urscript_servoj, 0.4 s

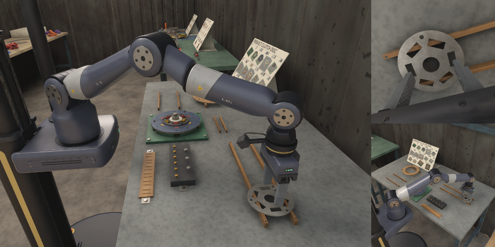R joints 30 73 29 0 78 -30, 635 -333 45, 0 0 -100, 0 100 0, 66. Torso joints 538. Base. Camera 386 -814 498, 6 89 -46, 100 -8 -3
servoj([0.5276, 1.2767, 0.5000, 0.0065, 1.3628, -0.5305])
rq_move(102)
set_torso([0.538])
set_base([0.000, 0.000, 0.0000])

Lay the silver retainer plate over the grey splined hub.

servoj([0.5320, 1.2778, 0.5200, 0.0066, 1.3419, -0.5350])
set_base([0.000, 0.000, -0.0002])
